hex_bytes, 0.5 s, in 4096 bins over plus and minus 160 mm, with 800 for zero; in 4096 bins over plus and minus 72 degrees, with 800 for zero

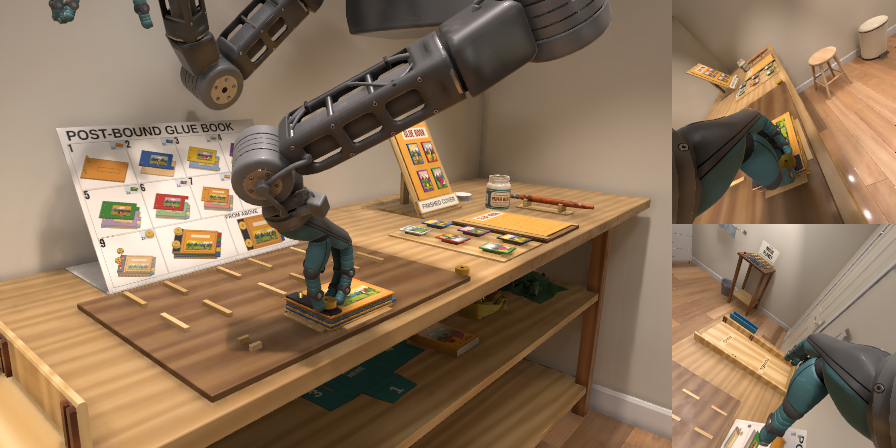R -331 -100 831, 0 100 0, -69 0 -73, 96, tips 15 -12 123, 21 106 124, 4 106 125, -13 107 122. L -11 282 700, 0 100 1, -59 0 -80, 19, tips 16 -29 124, 24 -64 126, 6 -63 126, -10 -43 56. Base. Camera 333, 0 24 97, 100 0 0

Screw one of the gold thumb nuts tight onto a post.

8008008008008008000008008008008008008008008008008008008008037F27C67F78092A7A397F186180380379C80480078F80580081C85E800800800
